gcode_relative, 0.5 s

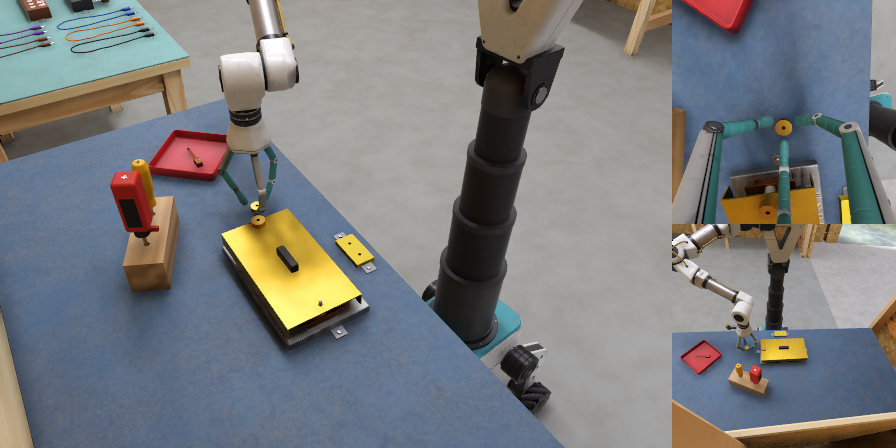R 442 -265 25, 0 0 -100, -70 72 0, 37, tips 0 -25 199, 22 12 200, -22 13 199. Base. Camera 885 592 808, -45 -59 -67, -79 61 0

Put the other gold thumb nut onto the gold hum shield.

G91 G1 X0.0 Y-0.1 Z-5.1 A0.0 B0.0 C0.0 S37.2
